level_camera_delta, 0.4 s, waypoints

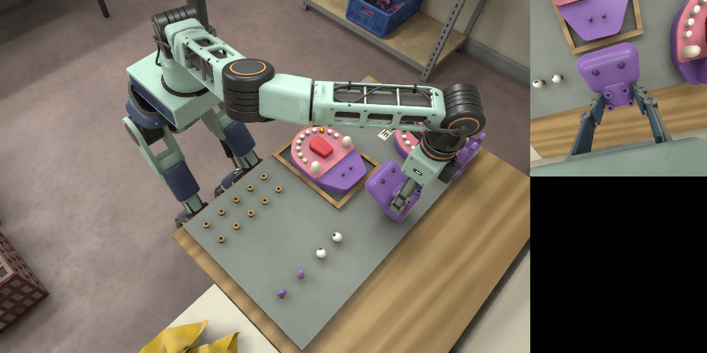R 315 760 426, 0 100 0, 71 0 71, 57. Base. Camera 865, 0 85 53, 100 0 0

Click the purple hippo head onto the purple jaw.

R432476563500503500490 B500500500
